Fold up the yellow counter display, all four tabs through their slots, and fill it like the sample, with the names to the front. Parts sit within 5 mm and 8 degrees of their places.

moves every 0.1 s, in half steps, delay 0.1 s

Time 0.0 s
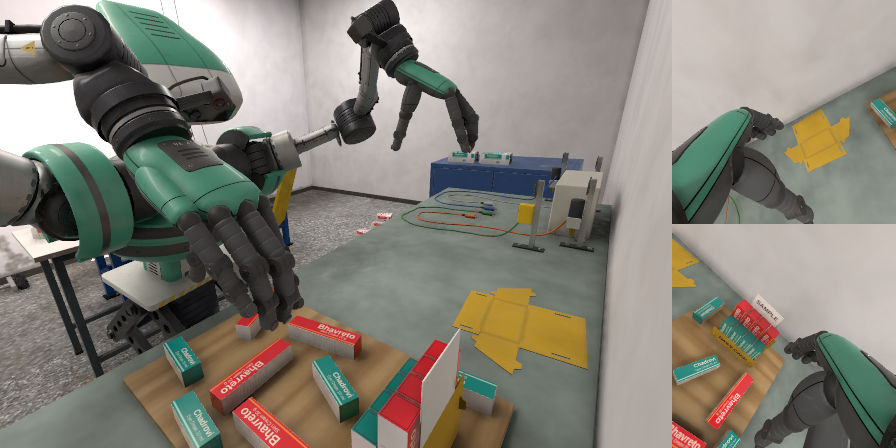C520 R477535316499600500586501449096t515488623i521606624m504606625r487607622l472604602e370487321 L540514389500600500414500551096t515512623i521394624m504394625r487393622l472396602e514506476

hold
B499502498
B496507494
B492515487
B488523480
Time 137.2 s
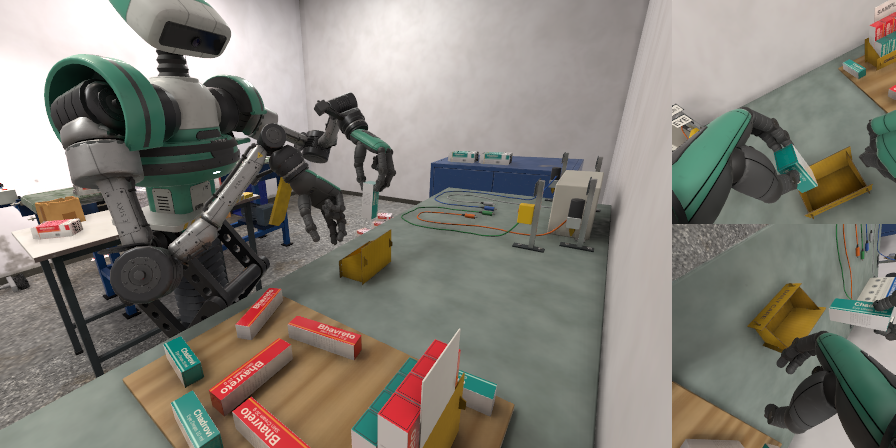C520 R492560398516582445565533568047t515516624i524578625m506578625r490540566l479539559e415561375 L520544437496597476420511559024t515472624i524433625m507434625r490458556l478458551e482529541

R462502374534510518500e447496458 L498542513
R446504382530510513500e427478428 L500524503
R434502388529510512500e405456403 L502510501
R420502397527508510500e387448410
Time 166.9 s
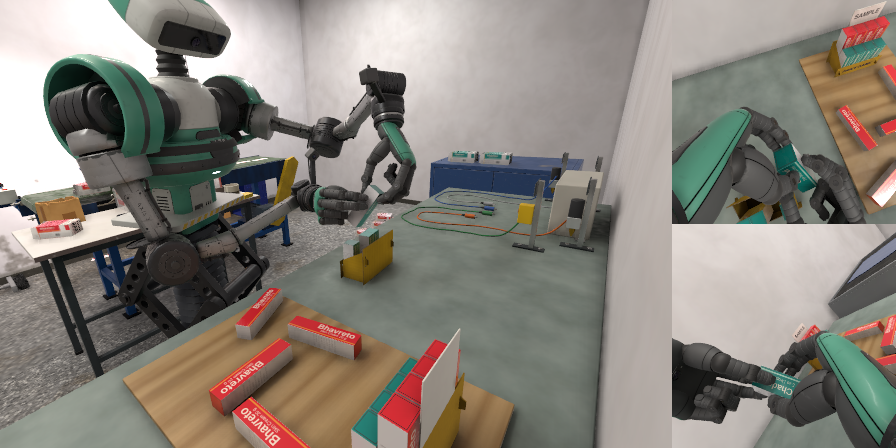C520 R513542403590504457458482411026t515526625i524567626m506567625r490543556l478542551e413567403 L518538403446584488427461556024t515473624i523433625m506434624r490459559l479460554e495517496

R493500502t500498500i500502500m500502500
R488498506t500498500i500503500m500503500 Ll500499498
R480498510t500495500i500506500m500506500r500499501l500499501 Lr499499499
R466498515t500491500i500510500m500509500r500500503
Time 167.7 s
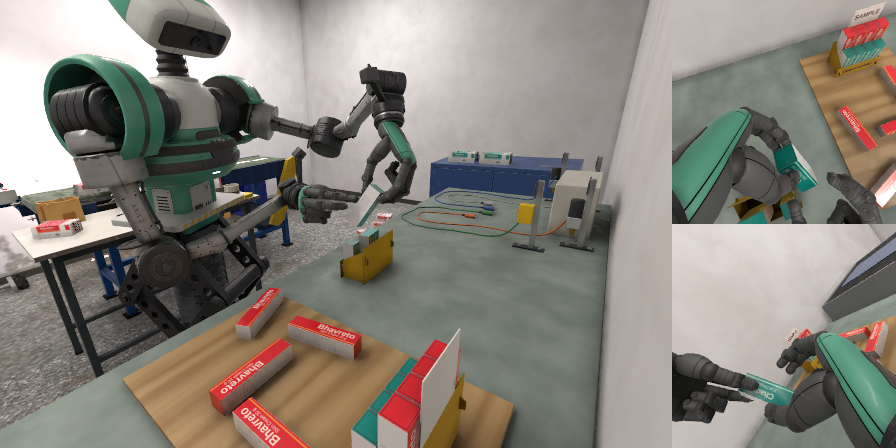C520 R500543405589510457458484411047t515516625i524578626m506578625r490541561l478540555e402568402 L519536403448585488426463557024t515473624i523433625m506434624r490458556l478459551e496516497

R445542416533510542500r500501503l500499504 L484478568491500456500
R458548403534510545500r500500502l500500502 L469502592488500443500
R465552401535510544500l500500501 L458530599486502439500
R470556400535510544500 L460554580489502452500
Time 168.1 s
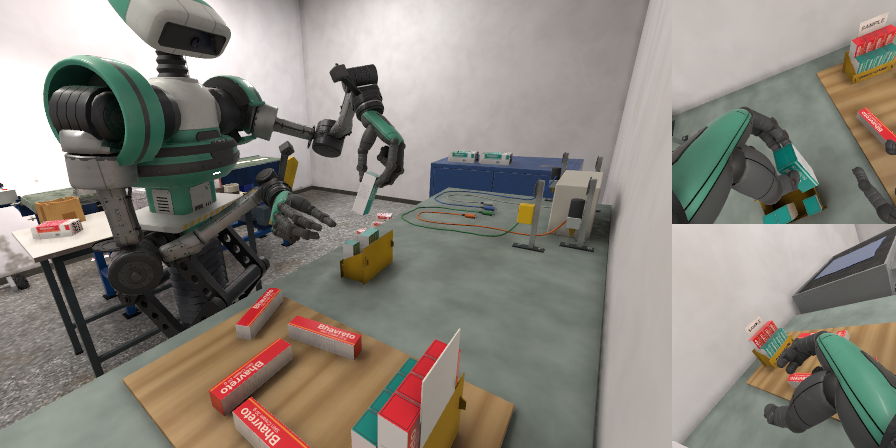C520 R489553388579544457456492410048t515516625i524579626m506578625r490541565l478539559e392569401 L517534418479596481419494558024t515473624i523433625m506434624r490458556l478459551e493523522

R476560402533510542500e494498498 L472564551493502470500
R482562414528508536500e504500495 L485560524497502488500
R489558432521506528500e506500495 L494546508
R492552457514504518500e501502498 L499526502
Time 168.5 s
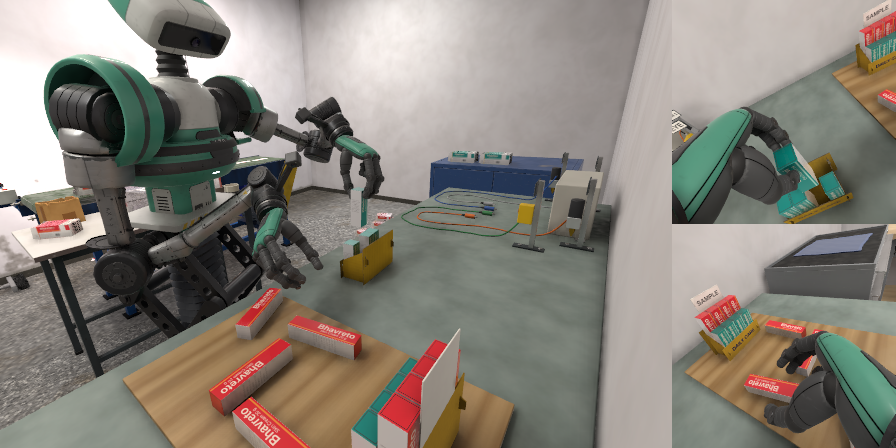C520 R484566370561572466453499412048t515516625i524579626m506578625r490540566l478539559e391569401 L512546427498597476420513559024t515473624i523433625m506434624r490458556l478459551e486529535

R497540478507504508500e496498499 L500508500
R498524493502502504500
R498508499
hold
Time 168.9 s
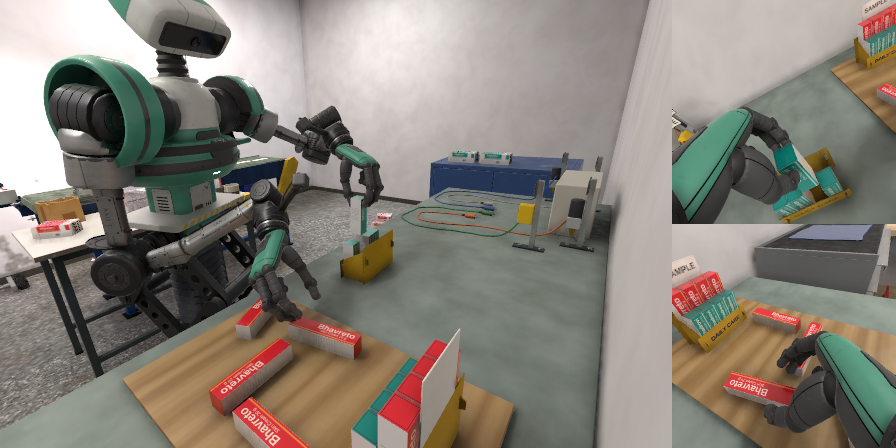C520 R483574366556577469451500413048t515516625i524579626m506578625r490540566l478539559e390569400 L512548427497597476420512559024t515473624i523433625m506434624r490458556l478459551e485529535

L500500500t500491498i500503500r500499499
R501500498 L502500501
R508508496 L504504508492500504500
R516520492 L508508513482500507500
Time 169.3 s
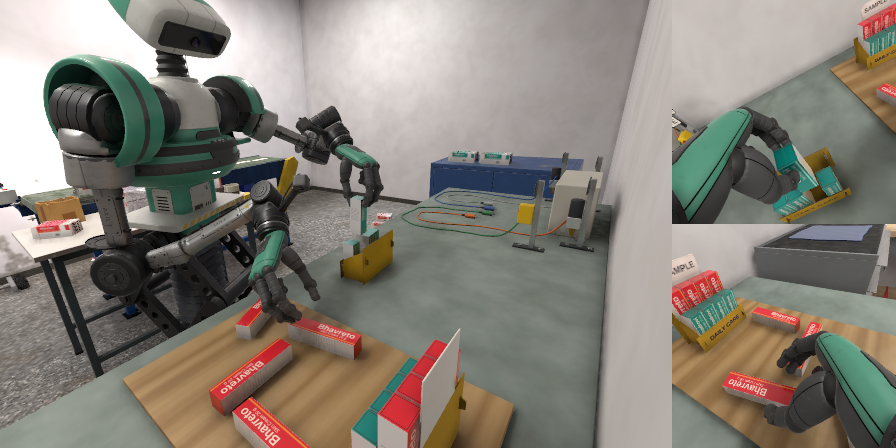C520 R483574366556577469451500413048t515516625i524579626m506578625r490540566l478539559e390569400 L512548427497597476420512559024t515472624i523433625m506434624r490457556l478459551e485529536

R523532490 L510512517477500510500
R527538488500500497500e512502477 L511512516479500512500
R525534486e513500462 L507514510487500508500
R522528487t500503500i500496500m500497500e514500468 L503516502
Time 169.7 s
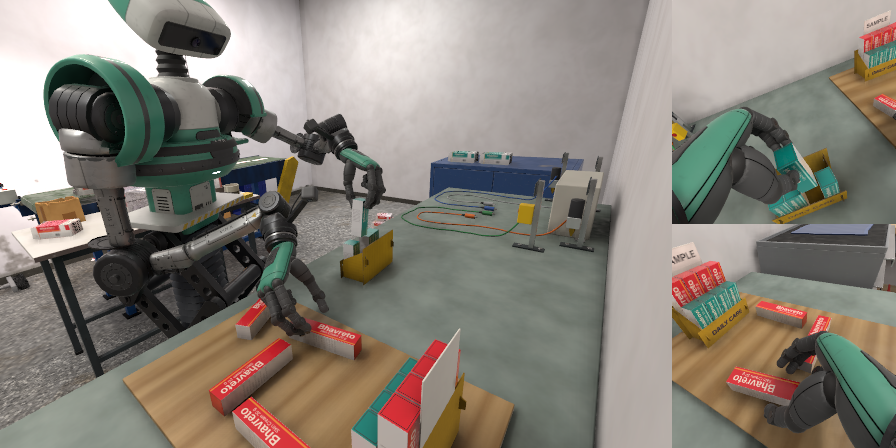C520 R488581363556576468451500413048t515516625i524579626m506578625r490540566l478539559e393569396 L514550430490592462419515557024t515472624i523433625m506434625r490457556l478459551e480530543

R516518489t500509500i500491500m500492500e513498480 L502510501
R509514494t500512500i500487500m500488500e509498482 L504506505
R505512496t500502500i500498500m500499500e503498480 L504502505502500497500t500491498i500505499m500505499
R504512495t500506499i500496499m500497499r500500499l501500499e498498479 L501502498506500495500
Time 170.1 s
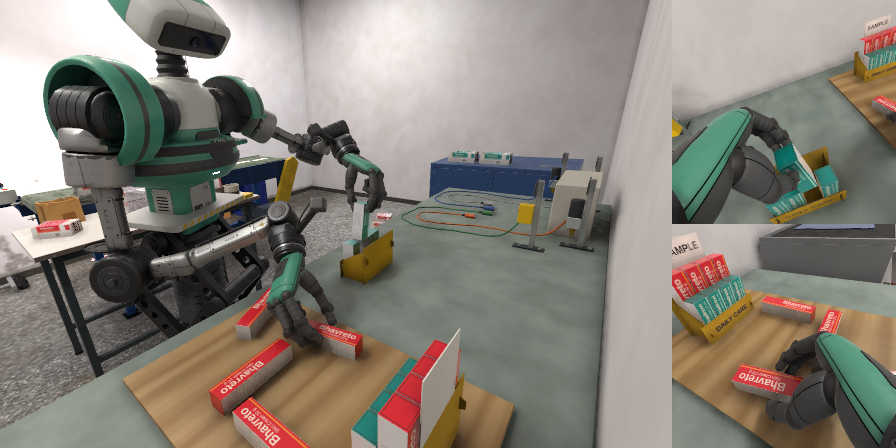C520 R490583362556576468451500413030t515525625i524569626m507570626r490540565l478539559e395568392 L514552431490592462419515557024t515472624i523433625m506434625r490457556l478459551e479531544

R502512494t501509497i499495498m500496498r500500497l501500497 L496508489513500490500
R499510494t501512497i499492498m500493498 L492514484517500488500
R501510496r500500497l501500497 L489520482520500487500
Ri500496499r500500497 L490520483516500489500
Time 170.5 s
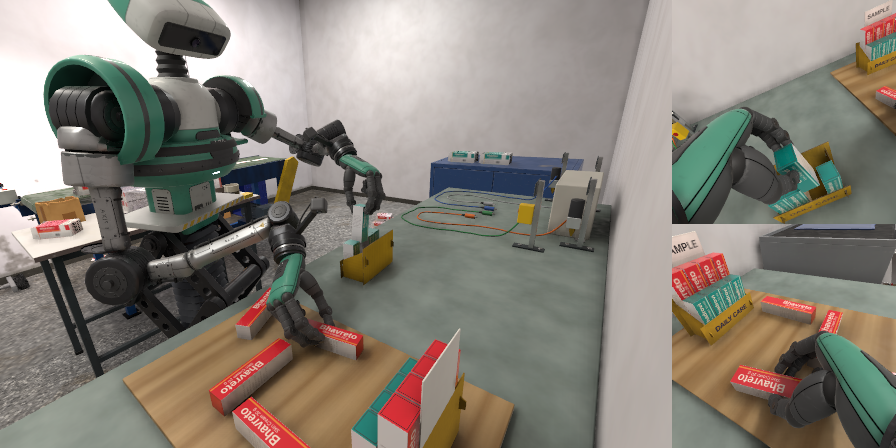C520 R490584361556577468451500413024t516528624i523567625m507567624r490540562l479539556e395568390 L513555430497595470420516558024t515473624i524433625m506434625r490457556l478459551e481532540

Rt500509498l500500498 L496512489510500493500
Rr500501497l500500498
Rm499498500l500500498
Rr500501497l500501498
